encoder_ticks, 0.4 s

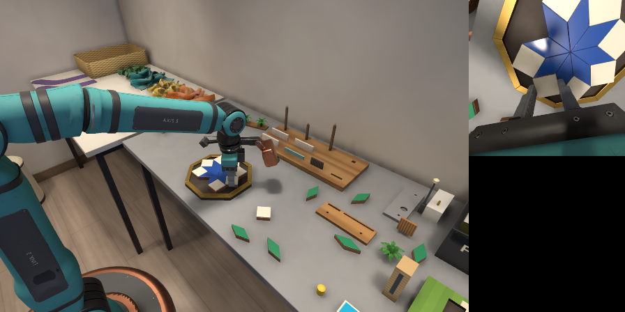R joints -16 -2 115 0 67 39, 592 149 41, 0 0 -100, 40 91 0, 40. Base. Camera 387 -508 637, 25 77 -59, 94 -35 -5
1870,2026,3351,2049,2812,2497,40,0,0,2048

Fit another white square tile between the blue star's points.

1869,2027,3351,2049,2812,2498,55,0,0,2048
